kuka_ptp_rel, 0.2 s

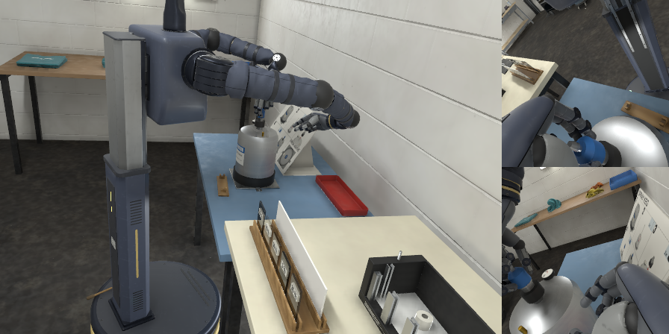R joints 83 24 -117 47 -4 76 138, 552 -81 993, -73 46 -51, 54 84 0, 16, tips 15 25 124, 16 68 126, 6 44 74, -10 40 66, -21 39 60. L joints 93 24 -100 85 131 -80 -92, 454 38 1024, 0 0 -100, 82 57 0, 22, tips 15 -26 124, 23 -62 125, 6 -64 124, -11 -43 56, -22 -42 51. Torso joints 751. Base. Camera -511 -1206 1502, 55 72 -42, 82 -56 10

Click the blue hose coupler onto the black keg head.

R: PTP_REL {A1 -0.09, A2 -0.16, A3 0.02, A4 -0.38, A5 0.03, A6 0.22, A7 0.01}
R: GRIP(15.3)
L: PTP_REL {A1 -0.59, A2 -0.14, A3 -0.10, A4 -0.28, A5 -0.39, A6 0.24, A7 -0.28}
L: GRIP(7.0)
